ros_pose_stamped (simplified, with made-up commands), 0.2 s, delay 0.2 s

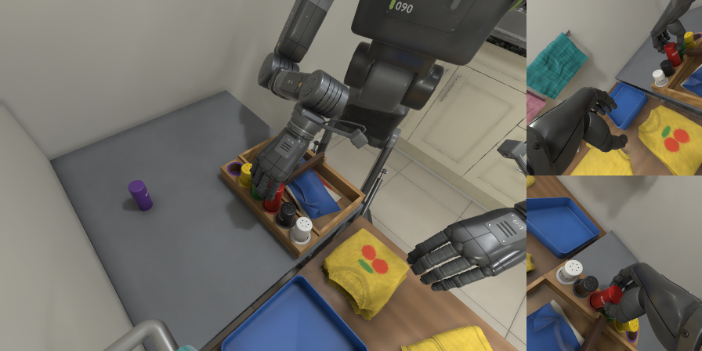R 465 -123 119, -2 -7 -100, 98 -21 -1, 30, tips 16 26 124, 21 71 125, 4 71 125, -12 66 121, -28 68 109. L 510 180 193, 12 -12 -98, -69 70 -17, 55, tips 15 -12 124, 21 -82 125, 4 -82 125, -13 -83 122, -27 -85 109. Base. Camera 810 -18 608, -58 -24 -78, -47 88 8
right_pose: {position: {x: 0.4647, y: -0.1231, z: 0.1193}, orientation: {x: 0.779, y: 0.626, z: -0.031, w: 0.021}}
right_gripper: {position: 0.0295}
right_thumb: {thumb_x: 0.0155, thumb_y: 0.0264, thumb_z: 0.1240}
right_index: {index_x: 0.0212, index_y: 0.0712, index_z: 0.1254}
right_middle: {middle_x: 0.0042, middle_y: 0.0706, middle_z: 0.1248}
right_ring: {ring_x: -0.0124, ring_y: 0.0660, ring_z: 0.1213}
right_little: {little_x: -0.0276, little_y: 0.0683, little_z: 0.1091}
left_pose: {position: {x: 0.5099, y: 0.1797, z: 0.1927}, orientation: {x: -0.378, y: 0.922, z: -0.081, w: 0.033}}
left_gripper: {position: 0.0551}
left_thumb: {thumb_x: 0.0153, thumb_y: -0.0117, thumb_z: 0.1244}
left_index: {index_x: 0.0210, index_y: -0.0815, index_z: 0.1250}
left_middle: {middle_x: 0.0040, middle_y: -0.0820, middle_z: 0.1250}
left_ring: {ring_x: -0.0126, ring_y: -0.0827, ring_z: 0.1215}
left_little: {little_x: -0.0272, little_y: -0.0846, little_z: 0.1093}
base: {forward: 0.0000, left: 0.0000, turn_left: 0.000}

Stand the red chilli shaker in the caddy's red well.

right_pose: {position: {x: 0.4646, y: -0.1233, z: 0.1113}, orientation: {x: 0.779, y: 0.626, z: -0.031, w: 0.022}}
right_gripper: {position: 0.0145}
right_thumb: {thumb_x: 0.0170, thumb_y: 0.0385, thumb_z: 0.1210}
right_index: {index_x: 0.0210, index_y: 0.0624, index_z: 0.1235}
right_middle: {middle_x: 0.0042, middle_y: 0.0673, middle_z: 0.1239}
right_ring: {ring_x: -0.0125, ring_y: 0.0667, ring_z: 0.1214}
right_little: {little_x: -0.0277, little_y: 0.0677, little_z: 0.1091}
left_pose: {position: {x: 0.5098, y: 0.1796, z: 0.1927}, orientation: {x: -0.378, y: 0.922, z: -0.081, w: 0.033}}
left_gripper: {position: 0.0555}
left_thumb: {thumb_x: 0.0146, thumb_y: -0.0121, thumb_z: 0.1244}
left_index: {index_x: 0.0210, index_y: -0.0813, index_z: 0.1250}
left_middle: {middle_x: 0.0040, middle_y: -0.0822, middle_z: 0.1250}
left_ring: {ring_x: -0.0128, ring_y: -0.0823, ring_z: 0.1216}
base: {forward: 0.0001, left: -0.0001, turn_left: 0.000}
